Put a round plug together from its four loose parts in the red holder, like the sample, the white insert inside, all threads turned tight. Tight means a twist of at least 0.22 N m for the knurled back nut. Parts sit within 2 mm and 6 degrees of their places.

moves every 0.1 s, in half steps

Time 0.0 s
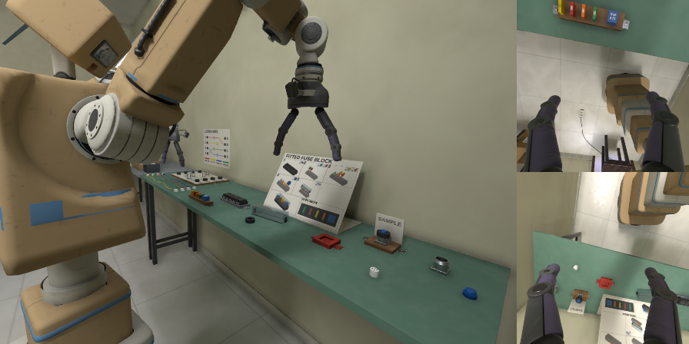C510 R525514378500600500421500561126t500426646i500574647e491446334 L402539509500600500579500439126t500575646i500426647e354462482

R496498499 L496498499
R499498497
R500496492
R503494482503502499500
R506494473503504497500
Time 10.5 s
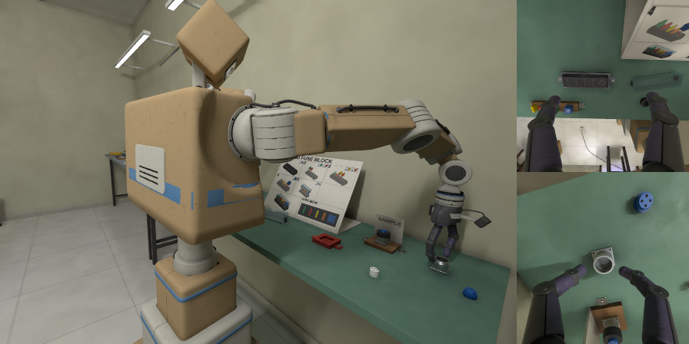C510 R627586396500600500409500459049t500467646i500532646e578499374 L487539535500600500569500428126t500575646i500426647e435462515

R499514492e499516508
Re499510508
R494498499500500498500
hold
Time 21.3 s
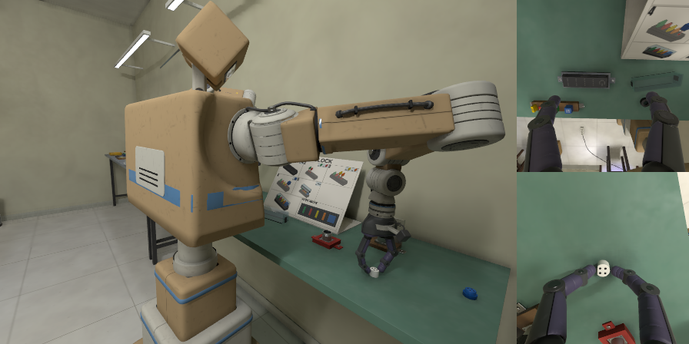C510 R577590388500600500401500484019t500483646i500518647e577496340 L487539535500600500569500428126t500575646i500426647e436462514

Rt500506498i500491497
Rt500509496i500487495
R498494500500498500500
R495480507500494500500
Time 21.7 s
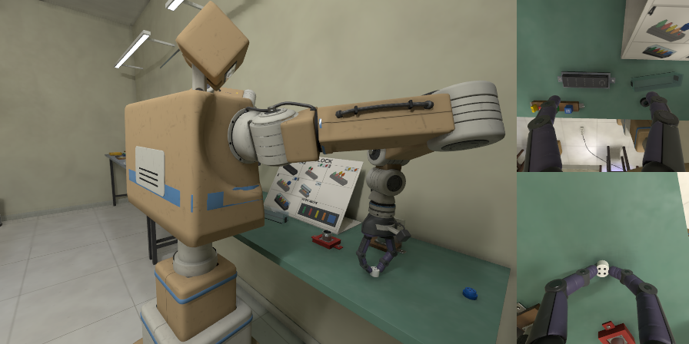C510 R578590388500600500401500484015t500484645i500515646e577496340 L487539535500600500569500428126t500575646i500426647e436462514

R489466520500488500500
R476456551500480500500
R467456578500474500500
R460460597500468498500
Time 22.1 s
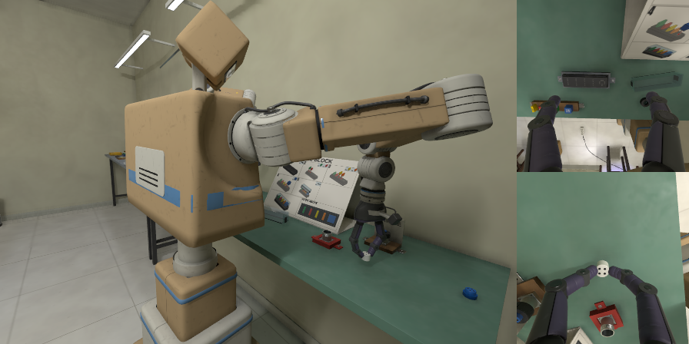C510 R574582398500600500405500470015t500485645i500515646e578491349 L487539535500600500569500428126t500575646i500426647e436462514

R455470602500466500500
R453478608500466500500e491474618
R454484608500466500500e484478615
R458490597502470500500e478488602
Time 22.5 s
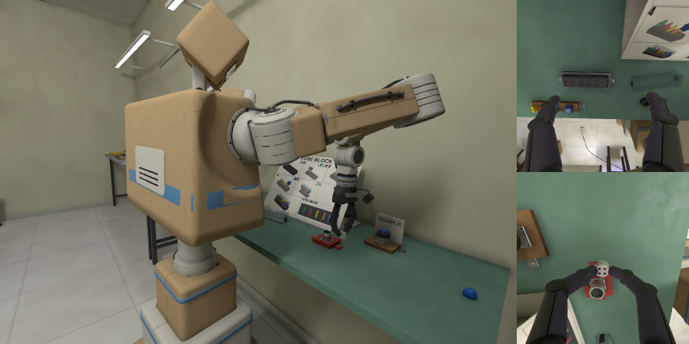C510 R566578418501600500413500450015t500485645i500515646e576486373 L487539535500600500569500428126t500575646i500426647e436462514

R465496580502476500500
R477500555502482500500
R485504530502488500500
R492504511
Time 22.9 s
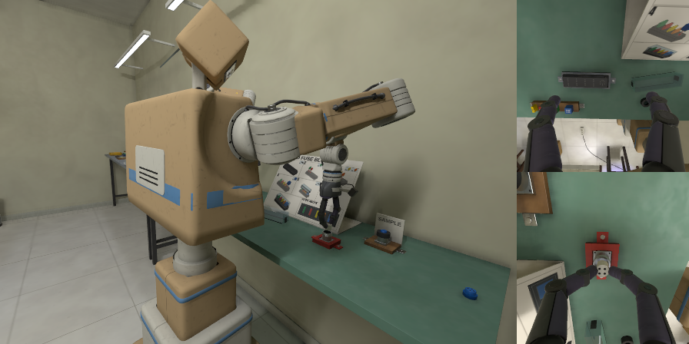C510 R559578433500600500423500436015t500485645i500515646e572486386 L487539535500600500569500428126t500575646i500426647e435462514

R498500502
hold
hold
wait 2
R501498496
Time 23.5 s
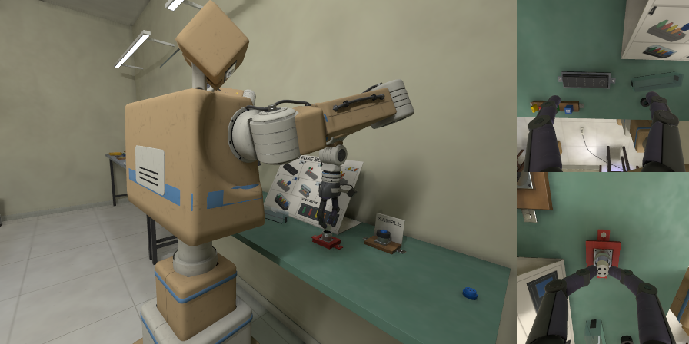C510 R559579434500600501423501436015t500485645i500515646e572486386 L487539535500600500569500428126t500575646i500426647e435462514

hold
R501498496
hold
hold
R496500497
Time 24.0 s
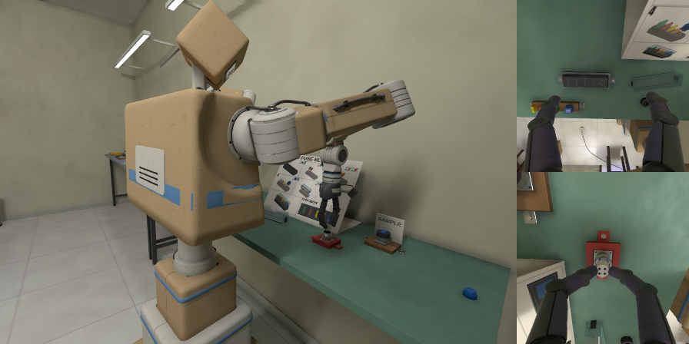C510 R559579434500600501423501436015t500485645i500515646e572486386 L487539535500600500569500428126t500575646i500426647e435462514

R496504497
R496506497
R498508500
R498508500
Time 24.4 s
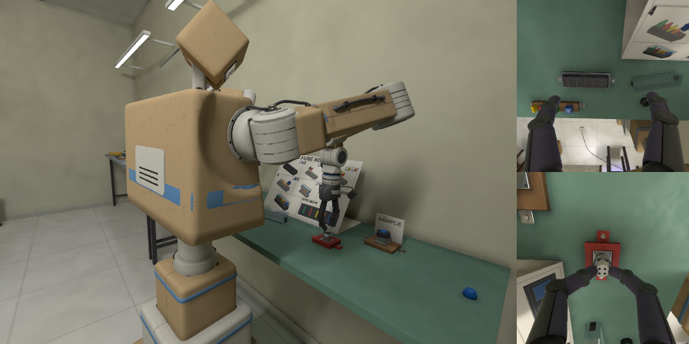C510 R559580433500600501423500436015t500485645i500515646e572487386 L487539535500600500569500428126t500575646i500426647e435462514

R498506498
R498506498
R498504498
hold
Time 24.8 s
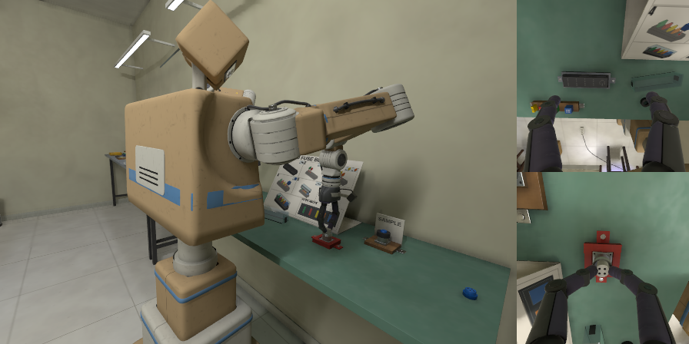C510 R559582433500600501423500436015t500485645i500515646e573488387 L487539535500600500569500428126t500575646i500426647e435462514

R498498498
hold
hold
R498498500
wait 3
Rt500504499i500494498
Rt500499500i500499500
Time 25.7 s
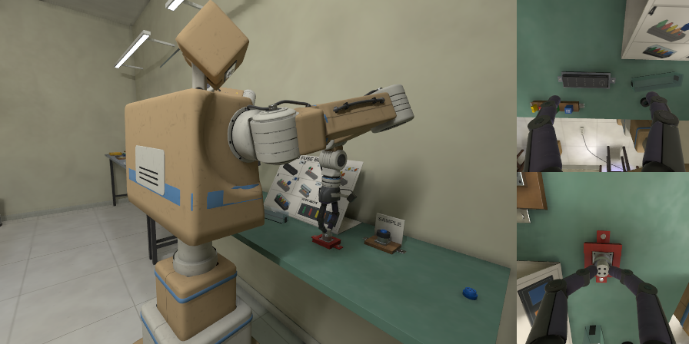C510 R559582434500600501423501436015t500484646i500516646e573488387 L487539535500600500569500428126t500575646i500426647e435462514

Rt500498500i500502500
Rt500496500i500504500
Rt500493500i500508500
Rt500493500
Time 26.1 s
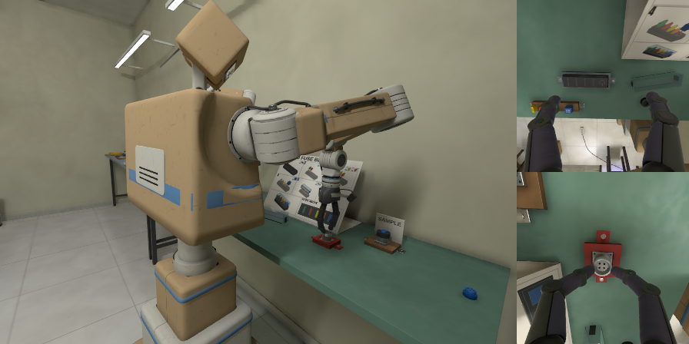C510 R559582434500600501423501436027t500478646i500521646e573488387 L487539535500600500569500428126t500575646i500426647e435462514

hold
hold
hold
hold
R512490486t500499500i500501500
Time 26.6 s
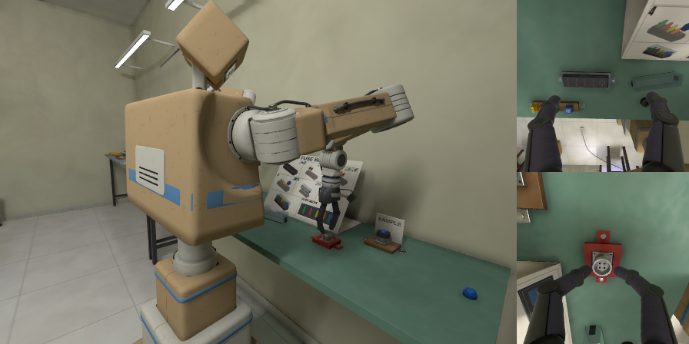C510 R559582433500600501423500436033t500475646i500524646e573488387 L487539535500600500569500428126t500575646i500426647e435462514

R527484470
R549484449
R566486429
R578488419
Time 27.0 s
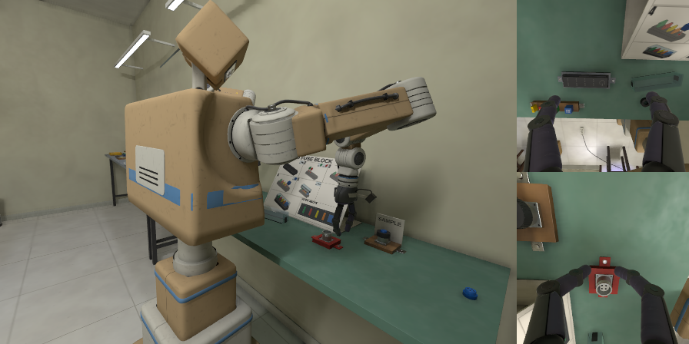C510 R571579422500600501423501436035t500474646i500525646e576487375 L487539535500600500569500428126t500575646i500426647e435462514

R583492414498498500500e511498417
R582494416e506500426
R584494414e501502429
R584496414e498504435
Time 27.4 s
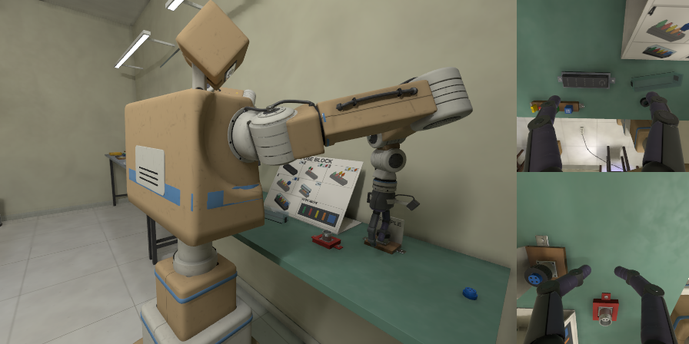C510 R590579404499600500424500435035t500474646i500525646e578487357 L487539535500600500569500428126t500575646i500426647e435462514

R583498414500498498500e497508445
R583498414
R582498416498498498500
R582500416
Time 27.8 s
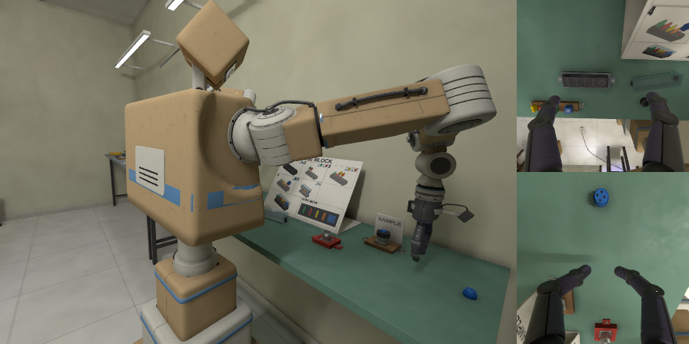C510 R608579386499600501425500434035t500474646i500525646e577489346 L487539535500600500569500428126t500575646i500426647e435462514

R582502416
R573504424498498498500
R558504438e507520517
R541504458e507520517
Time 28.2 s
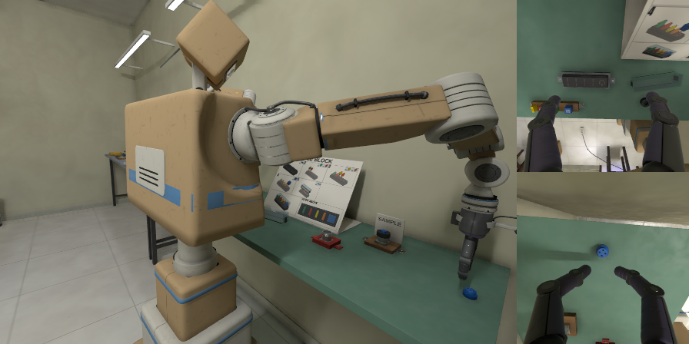C510 R623581370499600501425500433035t500474646i500525646e577492346 L487539535500600500569500428126t500575646i500426647e435462514

R524506475e507520519
R509502491
hold
hold
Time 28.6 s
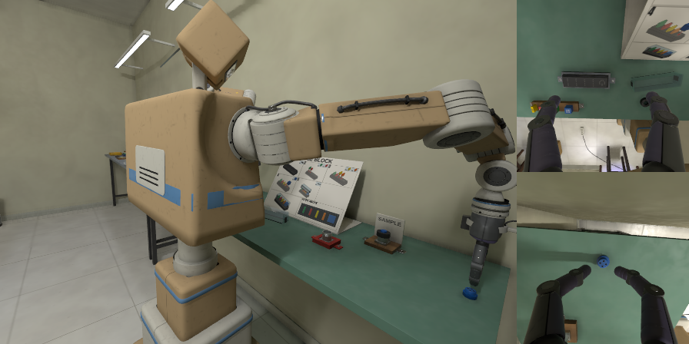C510 R625582368500600500425500433035t500474646i500525646e578495347 L487539535500600500569500428126t500575646i500426647e435462514

hold
hold
R496496501
R493496503
hold
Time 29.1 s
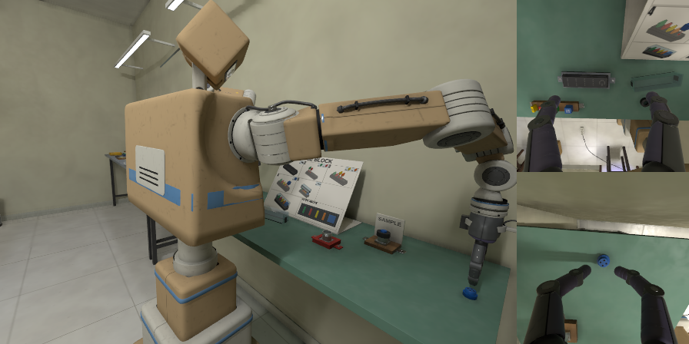C510 R625582369500600500426500433035t500474646i500525646e578495347 L487539535500600500569500428126t500575646i500426647e435462514

hold
hold
R494516499
R492536501
R494540501
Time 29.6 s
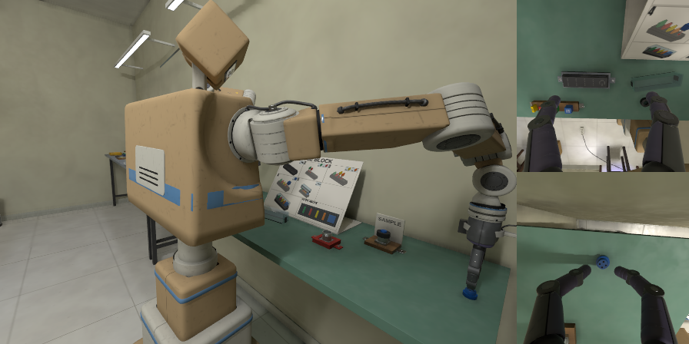C510 R624586369500600500425500433035t500474646i500525646e578497347 L487539535500600500569500428126t500575646i500426647e435462514

R496530499
R496514499
hold
R496498499
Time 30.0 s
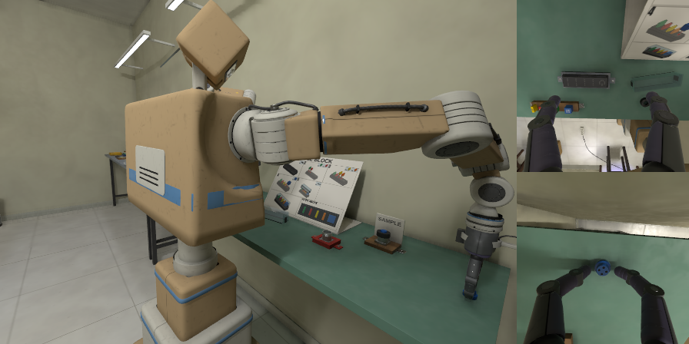C510 R624590369500600500425500433035t500474646i500525646e578499347 L487539535500600500569500428126t500575646i500426647e435462514

hold
Rt500505500i500495500
Rt500511500i500489500
Rt500511500i500489500
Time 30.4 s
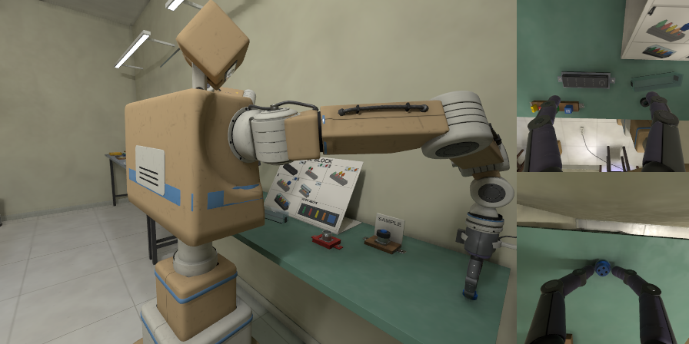C510 R624591369500600500425500433021t500481646i500519646e578499347 L487539535500600500569500428126t500575646i500426647e435462514

Rt500501500i500497500
Rt500504498i500492497
hold
R496494501t500506498i500492497
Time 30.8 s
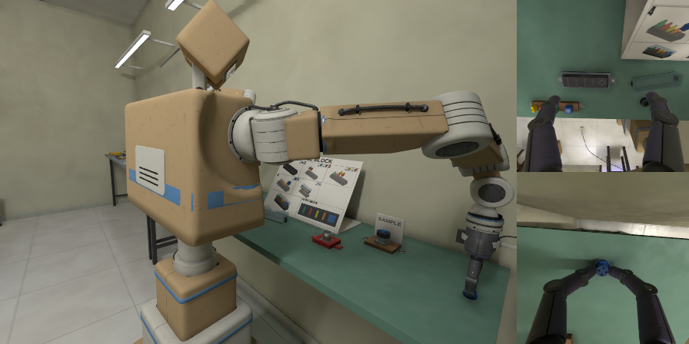C510 R624591369500600500425500433016t500483645i500515646e578499347 L487539535500600500569500428126t500575646i500426647e435462514

R488482510500504500500t500506499i500492498e502502500
R474470522500508500500t500507498i500491497
R453464541500512500500t500507498i500490497
R433462564500516500500t500508497i500488496
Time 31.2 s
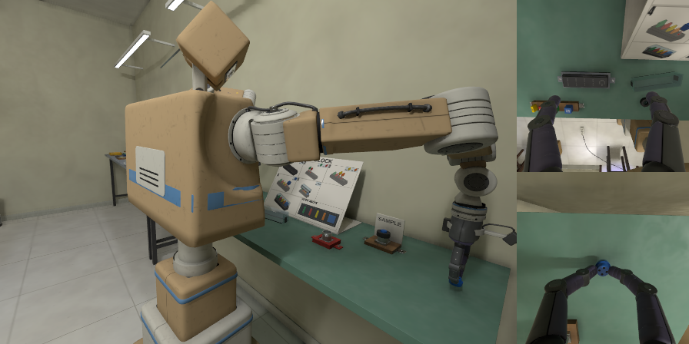C510 R618585376501600500421501439015t500484645i500515646e578498344 L487539535500600500569500428126t500575646i500426647e435462514

R419468576500520500500
R414474585500520502500e502478523
R412480585500520502500e504472537
R409482587500520502500e504470551
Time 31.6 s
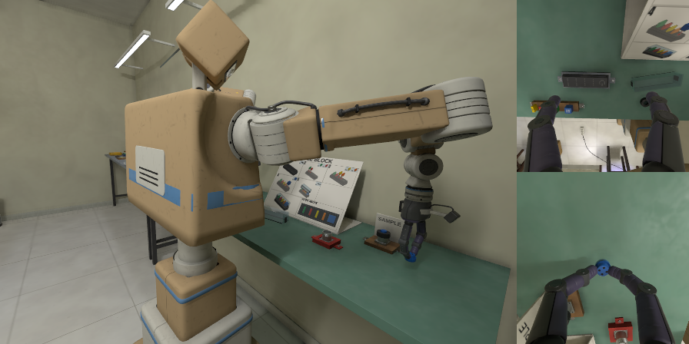C510 R600580394501600500413501451015t500484645i500515646e578493347 L487539535500600500569500428126t500575646i500426647e435462514

R409484587502522502500e504480561
R412486585502522502500e503486567
R409488587502520502500e498476579
R409492587500520502500e494478588
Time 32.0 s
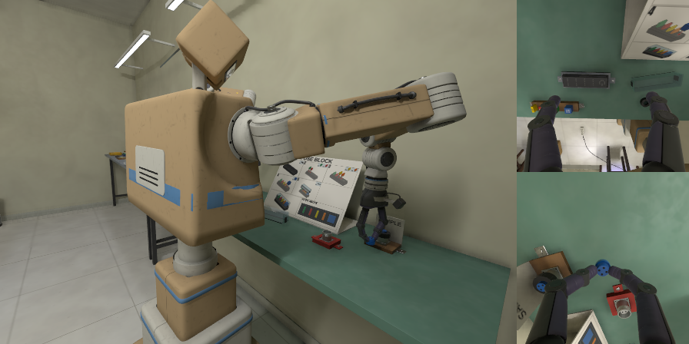C510 R581578412501600500406501465015t500484645i500515646e578488360 L487539535500600500569500428126t500575646i500426647e436462514

R409492587500522502500e489486595
R414494584502520502500
R419498576502518502500
R433500564502516502500
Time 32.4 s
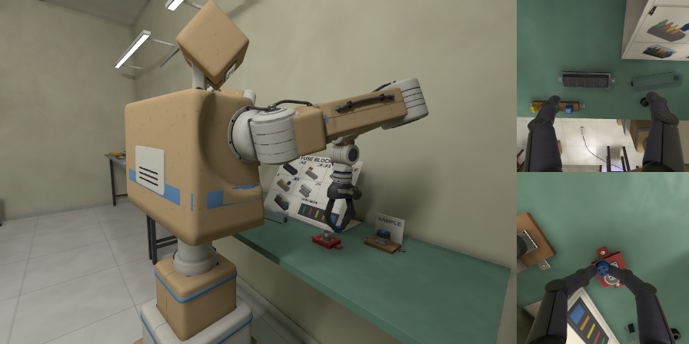C510 R564578429500600500402500478015t500484645i500515646e575487379 L487539535500600500569500428126t500575646i500426647e435462514

R453504543502512500500
R472504524500506500500
R486502510
R496500501502502500500
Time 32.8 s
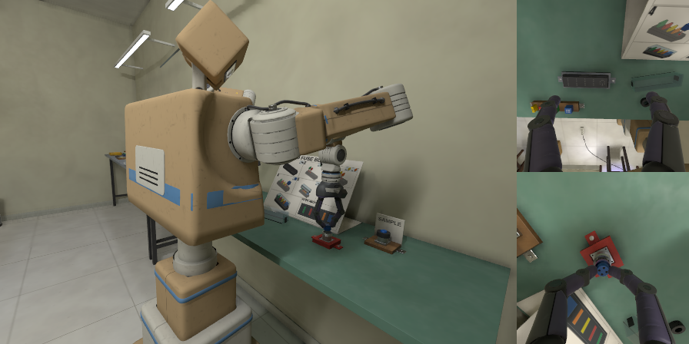C510 R559579434500600500402500483015t500484645i500515646e572488387 L487539535500600500569500428126t500575646i500426647e435462514

hold
hold
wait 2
R500496498
R503498496
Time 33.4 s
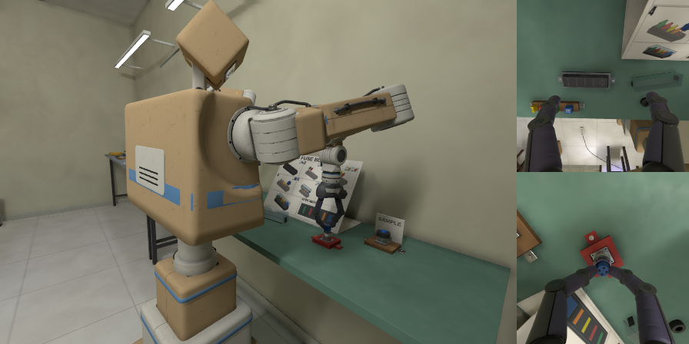C510 R559579434500600500401500483015t500484645i500515646e573488386 L487539535500600500569500428126t500575646i500426647e435462514

hold
hold
hold
R496500497500498500500
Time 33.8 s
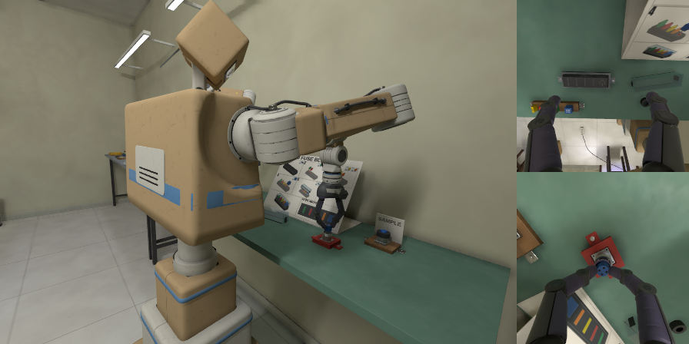C510 R559579434500600500401500483015t500484645i500515646e573488386 L487539535500600500569500428126t500575646i500426647e435462514

R496502499
R498504500
R498504498
R498504498
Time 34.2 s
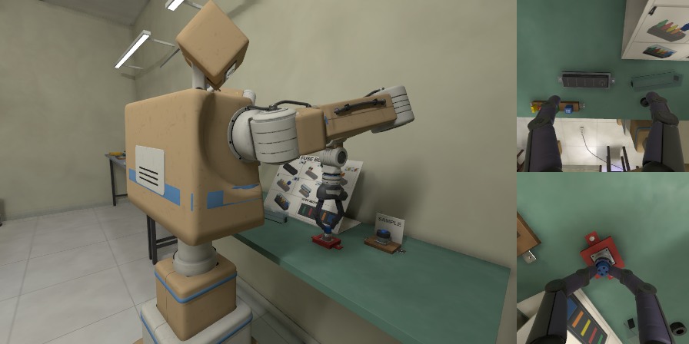C510 R559580434500600500402500482015t500484645i500515646e573489386 L487539535500600500569500428126t500575646i500426647e435462514

R498504498
R498504498
R498502498
R498502498
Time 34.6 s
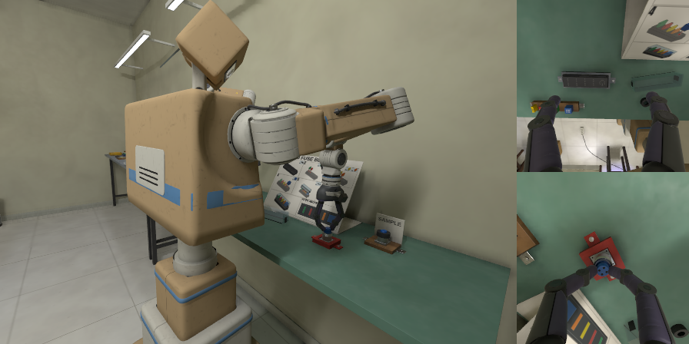C510 R559582434500600500402500482015t500484645i500515646e573490387 L487539535500600500569500428126t500575646i500426647e435462514

R498502498
hold
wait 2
Rt500504499i500494498
Rt500501500i500499500
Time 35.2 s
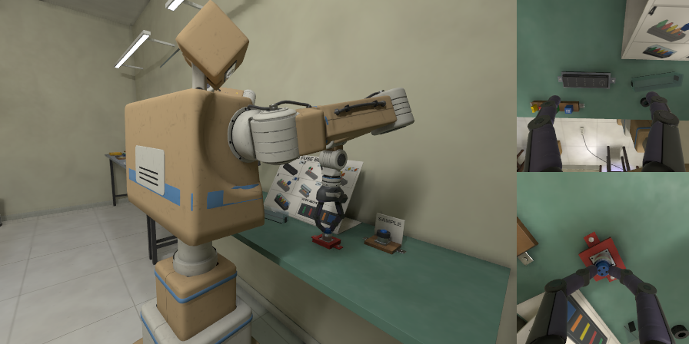C510 R559582434500600500402500482015t500484645i500515646e573490387 L487539535500600500569500428126t500575646i500426647e435462514

Rt500498500i500502500
R498498500t500496500i500504500
Rt500493500i500507500
hold
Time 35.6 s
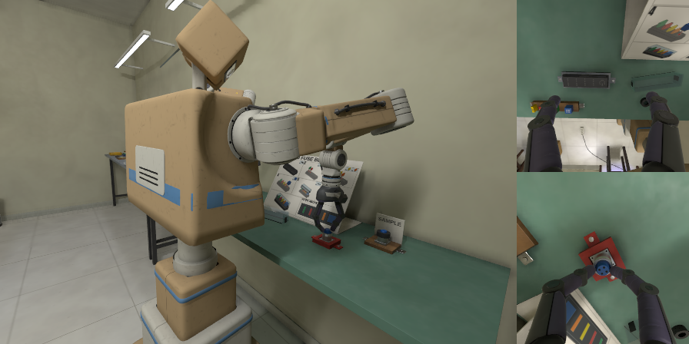C510 R559582434500600500402500482024t500479646i500520647e573490387 L487539535500600500569500428126t500575646i500426647e435462514

hold
hold
hold
hold
R498474498
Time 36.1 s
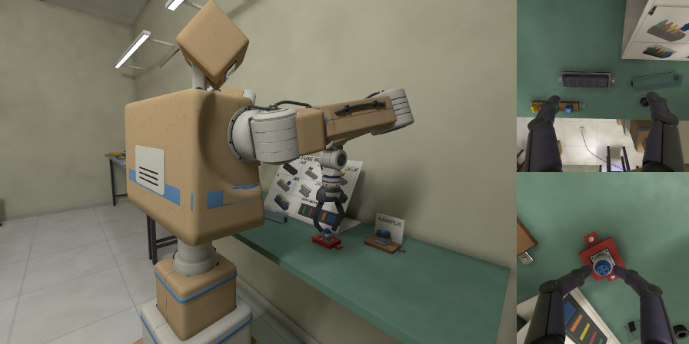C510 R559582434500600500402500482031t500476646i500524647e573490387 L487539535500600500569500428126t500575646i500426647e435462514

R498452498e493466495
R498448498e488456496
R498458498e488462500
R498476498e491478503
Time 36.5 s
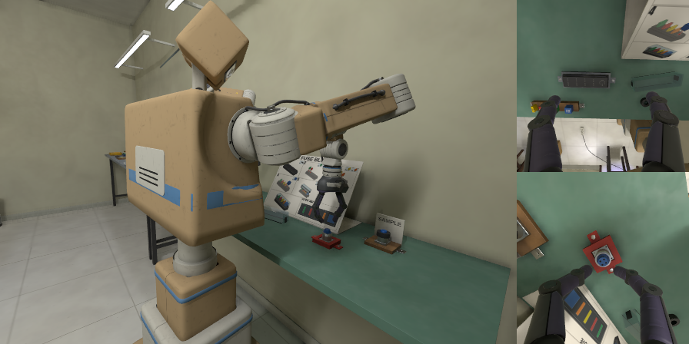C510 R559573434501600501402501483031t500476646i500524647e571482385 L487539535500600500569500428126t500575646i500426647e435462514

hold
hold
hold
B499503500
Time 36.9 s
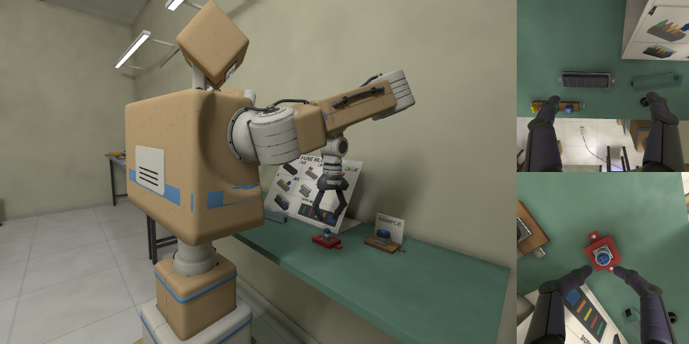C510 R559572434500600500402500482031t500476646i500524647e571481385 L487539535500600500569500428126t500575646i500426647e435462514

B497513500
B493526500
B489538500
B486547501
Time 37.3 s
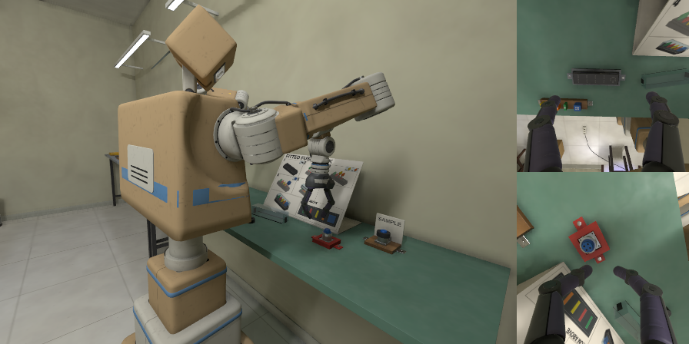C510 R548572440500600500402500482031t500476646i500524647e562481391 L475539542500600500569500428126t500575646i500426647e426462520

B485553501
B485554501
B485551501
B487543501
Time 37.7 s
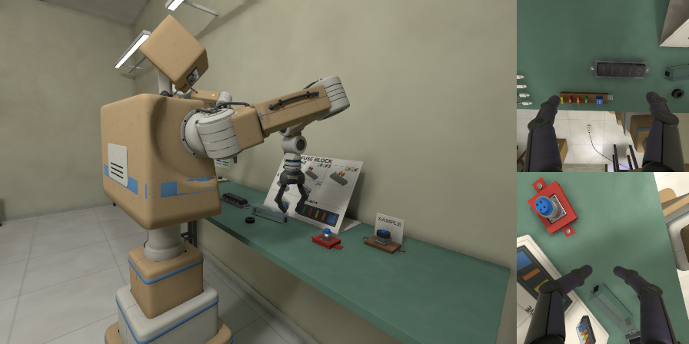C510 R528572452500600500402501482031t500476646i500524647e542481402 L455539553500600500570500428126t500575646i500426647e406462531

B491533500
B495520500
hold
hold
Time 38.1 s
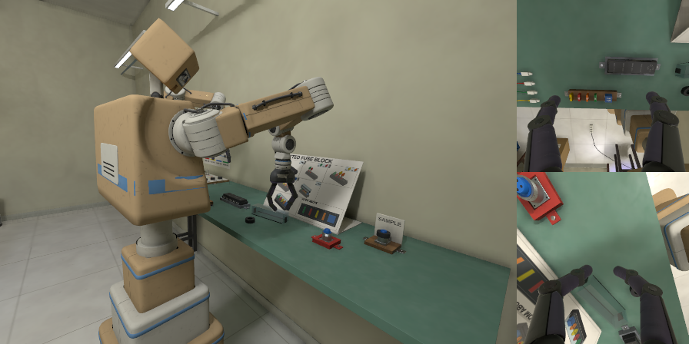C510 R522572456500600500402500482031t500476646i500524647e534481407 L449539557500600500570500428126t500575646i500426647e398462536

hold
hold
hold
hold
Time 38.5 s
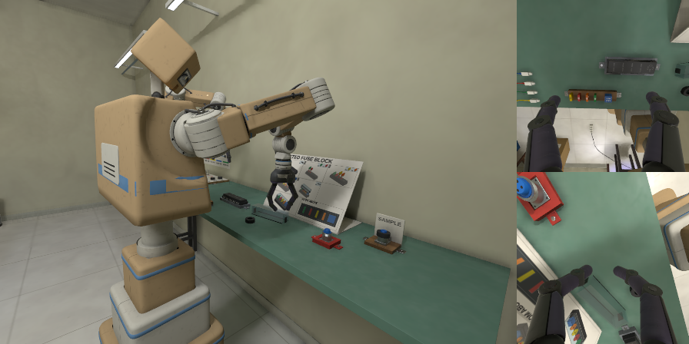C510 R522572456500600500402500482031t500476646i500524647e534481407 L449539557500600500570500428126t500575646i500426647e398462536

hold
R491494503500486500500t500495500i500505500
R480490511500472500500t500487500i500512500
R464492523500452500500
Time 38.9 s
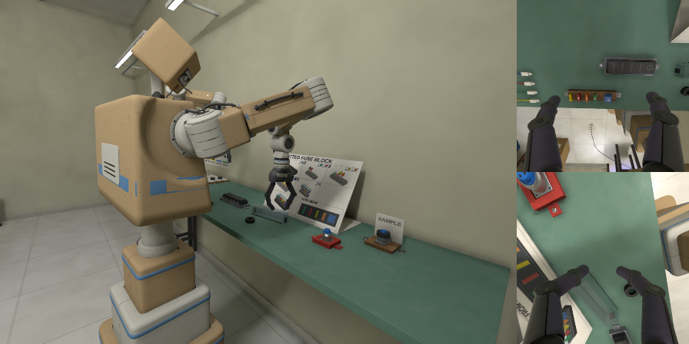C510 R519571458500600500405500468047t500468646i500531647e533480409 L449539557500600500570500428126t500575646i500426647e398462536

R450500532500436500500t500493500
R443508537500428500500
R441514539500422500500
R443516539500422500500
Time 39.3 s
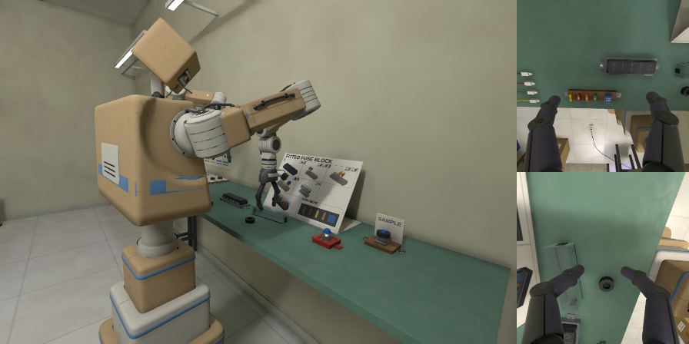C510 R508574466500600500436500423055t500464646i500535647e527480419 L449539557500600500570500428126t500575646i500426647e398462536

R443518539502422500500e461502554
R443520537502422500500e457502554
R444522535500422500500
R450522530500430500500
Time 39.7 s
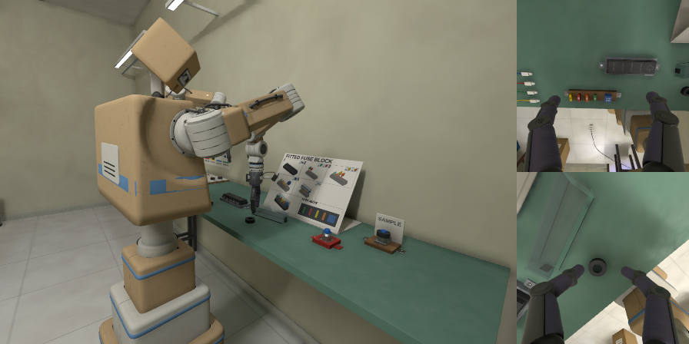C510 R496579474500600499488499401055t500464646i500535647e518481431 L449539557500600500570500428126t500575646i500426647e398462536

R459522526502442500500
R475516516502460500500
R487512508502474500500
R496506501502488500500
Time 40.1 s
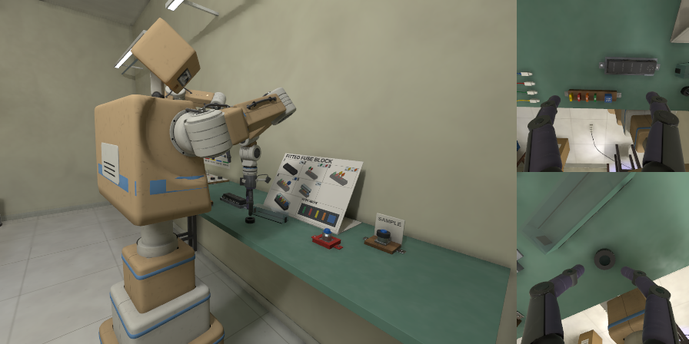C510 R491583478500600500515500401055t500464646i500535647e513483437 L449539557500600500570500428126t500575646i500426647e398462536

R498500498
hold
hold
R503518494
R508538491
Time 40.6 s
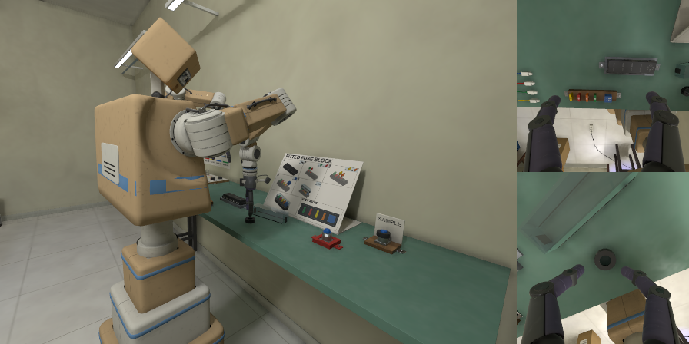C510 R491584478500600500515500401055t500464646i500535647e513484437 L449539557500600500570500428126t500575646i500426647e398462536

R505540493
R503530494
R501516496
hold
